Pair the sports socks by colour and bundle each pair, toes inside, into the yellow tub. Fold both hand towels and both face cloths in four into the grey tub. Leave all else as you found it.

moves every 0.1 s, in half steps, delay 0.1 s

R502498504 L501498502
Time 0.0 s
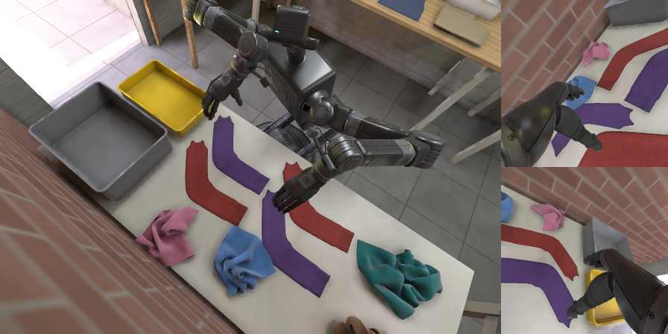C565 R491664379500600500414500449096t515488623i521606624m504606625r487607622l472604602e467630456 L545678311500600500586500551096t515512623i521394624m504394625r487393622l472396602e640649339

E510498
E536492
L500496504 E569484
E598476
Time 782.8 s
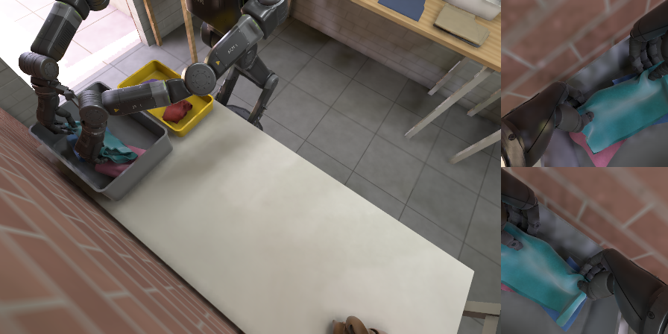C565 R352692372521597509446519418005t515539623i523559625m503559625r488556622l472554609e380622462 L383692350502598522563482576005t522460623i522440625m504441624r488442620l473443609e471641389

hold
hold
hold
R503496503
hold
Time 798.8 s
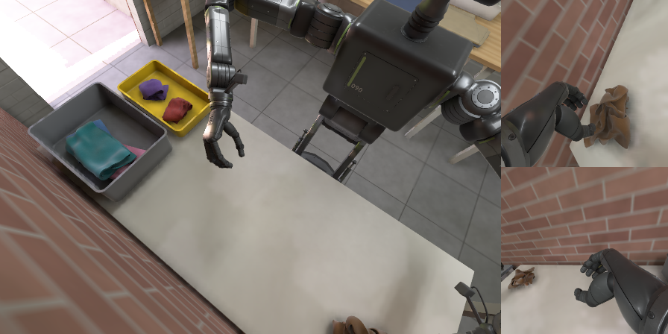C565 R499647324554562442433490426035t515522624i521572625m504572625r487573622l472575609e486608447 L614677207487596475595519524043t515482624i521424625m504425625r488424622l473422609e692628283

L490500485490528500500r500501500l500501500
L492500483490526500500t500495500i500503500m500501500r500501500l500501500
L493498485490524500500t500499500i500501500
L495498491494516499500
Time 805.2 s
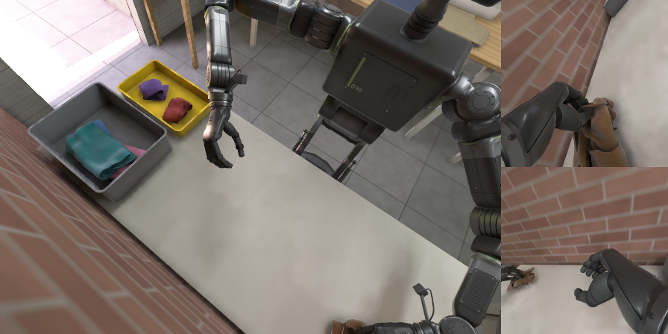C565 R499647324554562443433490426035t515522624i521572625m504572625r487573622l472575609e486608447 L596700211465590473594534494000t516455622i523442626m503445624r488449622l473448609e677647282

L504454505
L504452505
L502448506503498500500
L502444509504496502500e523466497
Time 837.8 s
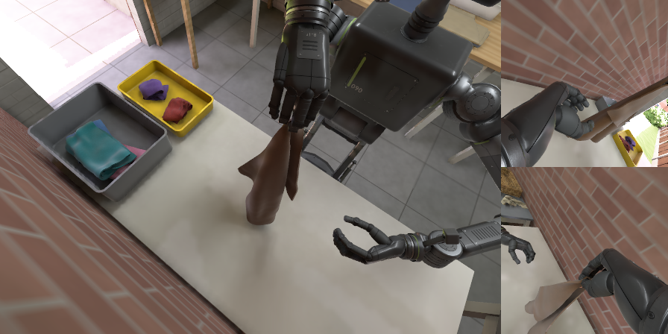C565 R527581310499598480496480402000t510547621i518552624m503556626r488545619l472551609e507555418 L569647278427517566567500574028t515475624i521432625m504432625r488431622l473429609e695638287

hold
hold
hold
hold
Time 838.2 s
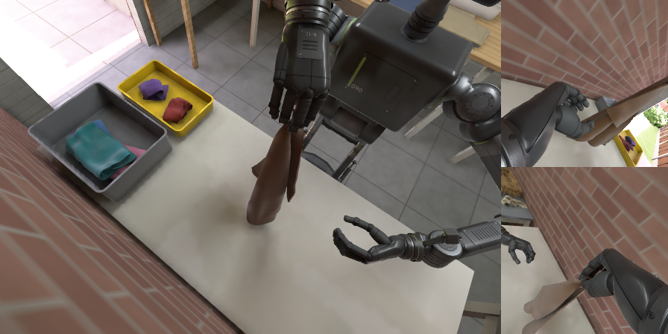C565 R527581310499598480496480402000t510547621i518552624m503556626r488545619l472551609e507555418 L569647278427517566567500574028t515475624i521432625m504432625r488431622l473429609e695638287

hold
hold
hold
hold
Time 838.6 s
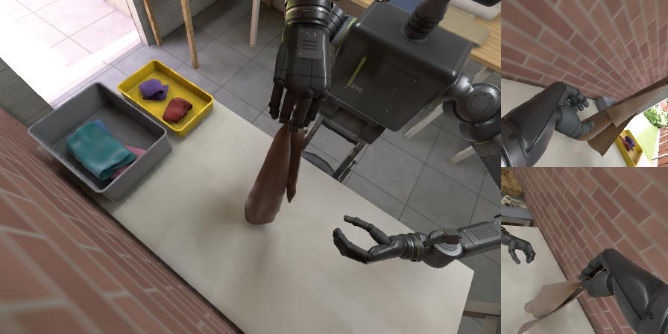C565 R527581310499598480496480402000t510547621i518552624m503556626r488545619l472551609e507555418 L569647278427517566567500574028t515475624i521432625m504432625r488431622l473429609e695638287

hold
hold
hold
hold
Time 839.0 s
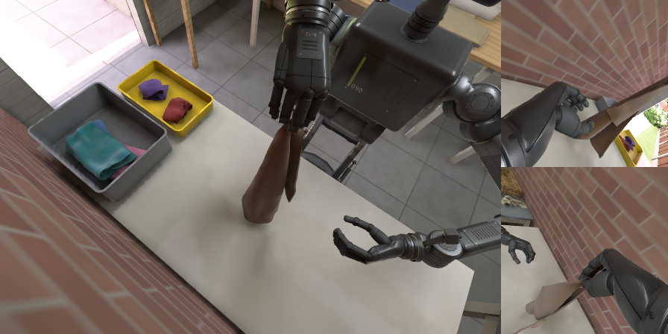C565 R527581310499598480496480402000t510547621i518552624m503556626r488545619l472551609e507555418 L569647278427517566567500574028t515475624i521432625m504432625r488431622l473429609e695638287

hold
hold
hold
hold
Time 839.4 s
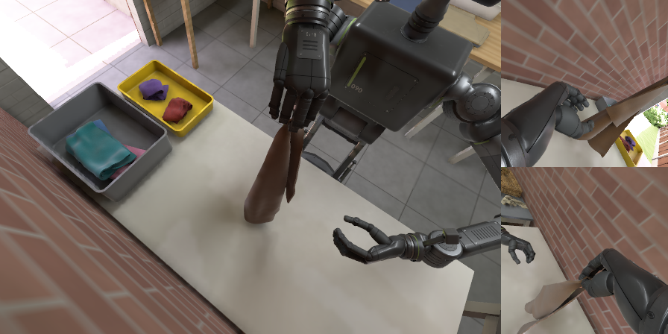C565 R527581310499598480496480402000t510547621i518552624m503556626r488545619l472551609e507555418 L569647278427517566567500574028t515475624i521432625m504432625r488431622l473429609e695638287

hold
hold
hold
hold
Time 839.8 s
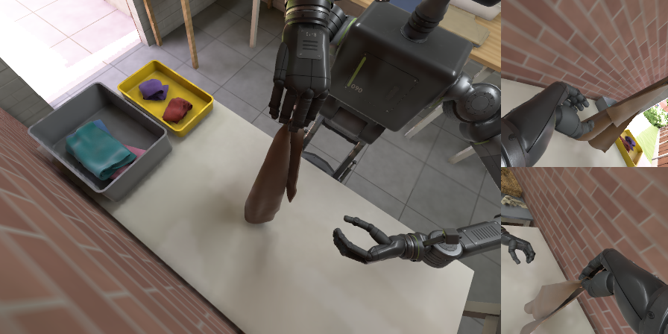C565 R527581310499598480496480402000t510547621i518552624m503556626r488545619l472551609e507555418 L569647278427517566567500574028t515475624i521432625m504432625r488431622l473429609e695638287

hold
hold
hold
hold
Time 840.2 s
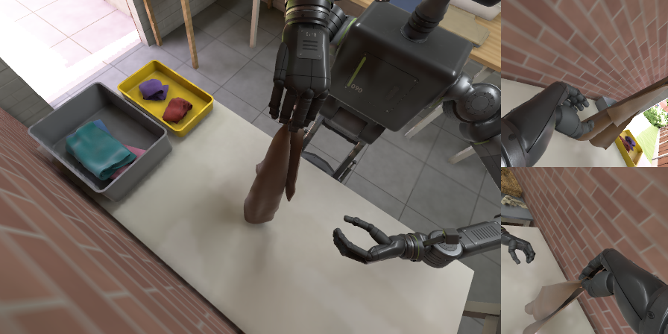C565 R527581310499598480496480402000t510547621i518552624m503556626r488545619l472551609e507555418 L569647278427517566567500574028t515475624i521432625m504432625r488431622l473429609e695638287

hold
hold
hold
hold
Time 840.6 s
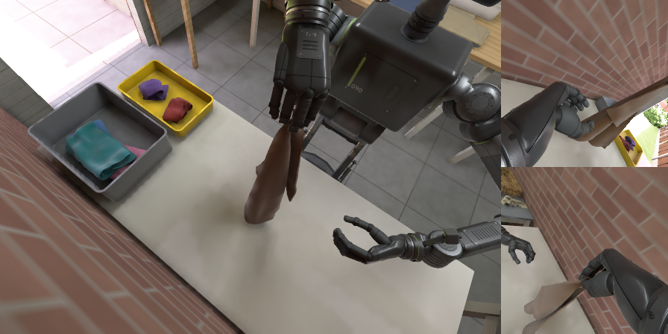C565 R527581310499598480496480402000t510547621i518552624m503556626r488545619l472551609e507555418 L569647278427517566567500574028t515475624i521432625m504432625r488431622l473429609e695638287

hold
hold
hold
hold
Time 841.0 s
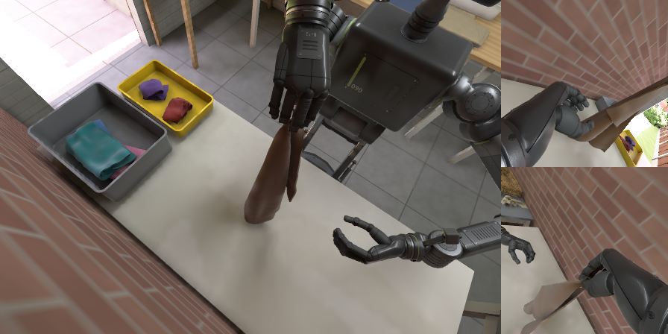C565 R527581310499598480496480402000t510547621i518552624m503556626r488545619l472551609e507555418 L569647278427517566567500574028t515475624i521432625m504432625r488431622l473429609e695638287

hold
hold
hold
hold
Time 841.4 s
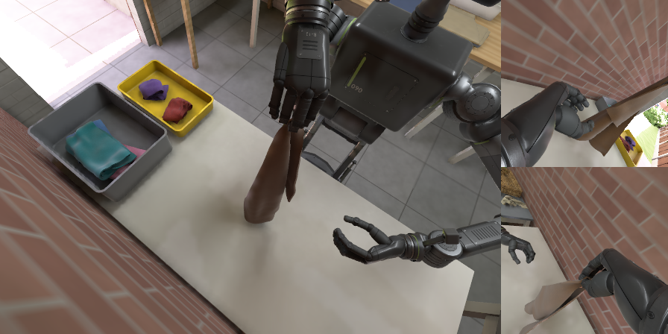C565 R527581310499598480496480402000t510547621i518552624m503556626r488545619l472551609e507555418 L569647278427517566567500574028t515475624i521432625m504432625r488431622l473429609e695638287

hold
hold
hold
hold
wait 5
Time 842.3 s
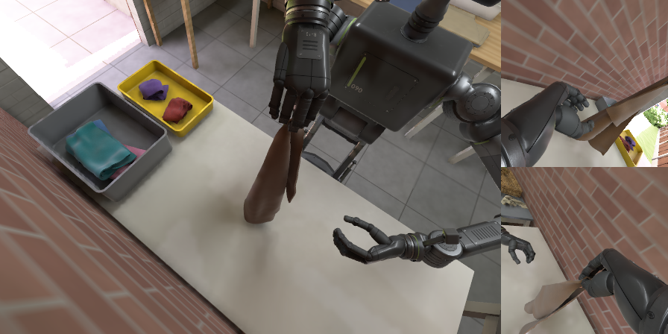C565 R527581310499598480496480402000t510547621i518552624m503556626r488545619l472551609e507555418 L569647278427517566567500574028t515475624i521432625m504432625r488431622l473429609e695638287

hold
hold
hold
hold
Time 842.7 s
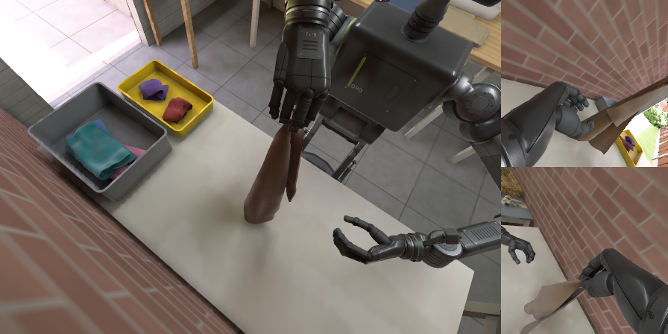C565 R527581310499598480496480402000t510547621i518552624m503556626r488545619l472551609e507555418 L569647278427517566567500574028t515475624i521432625m504432625r488431622l473429609e695638287

hold
hold
hold
hold
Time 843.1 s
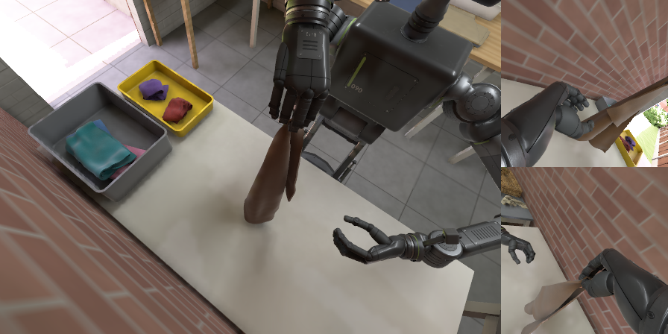C565 R527581310499598480496480402000t510547621i518552624m503556626r488545619l472551609e507555418 L569647278427517566567500574028t515475624i521432625m504432625r488431622l473429609e695638287

hold
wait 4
L481494505502512499500
L463492509503522498500
L452490510502528496500
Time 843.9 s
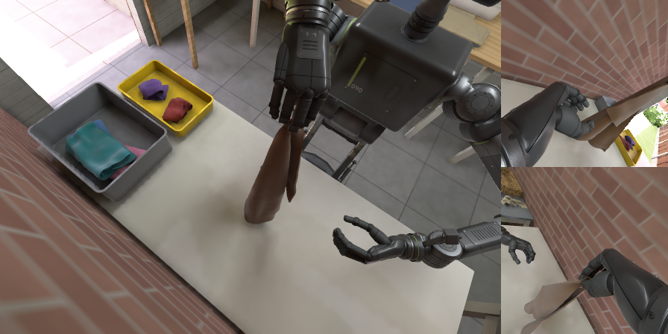C565 R527581310499598480496480402000t510547621i518552624m503556626r488545619l472551609e507555418 L568646279429517568569500572028t515475624i521432625m504432625r488431622l473429609e694638286

L452490510501528494500
L452490510501528494500
L455490511502526496500t500499500r500501500
L455490511500526497500
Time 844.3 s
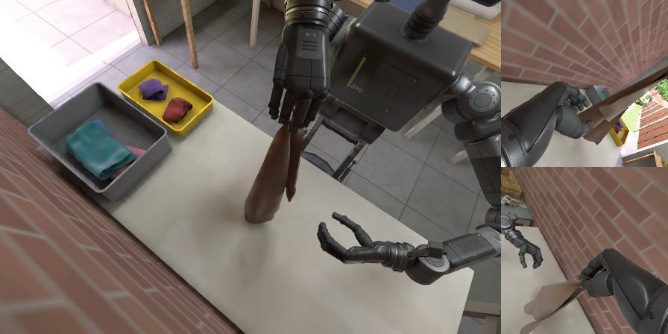C565 R527581310499598480496480402000t510547621i518552624m503556626r488545619l472551609e507555418 L559645281445518581582496557028t515475624i521432625m504432625r488431622l473429609e679641281

L455490511499526496500
L453490512499528496500
L453490512499528496500t500499500e416486488
L453490512499528496500t500499500i500501500m500501500
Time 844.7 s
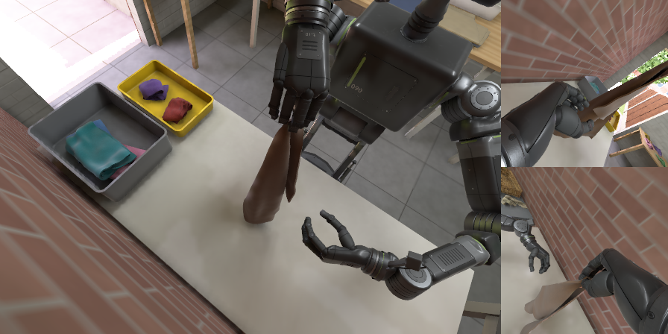C565 R527581310499598480496480402000t510547621i518552624m503556626r488545619l472551609e507555418 L550643283462519591592493540027t515474624i521432625m504432625r488432622l473429609e663642277

L455488511499526496500t501500500
L454490513499526496500t500501500
L457490514499526496500
L475492510500516497500
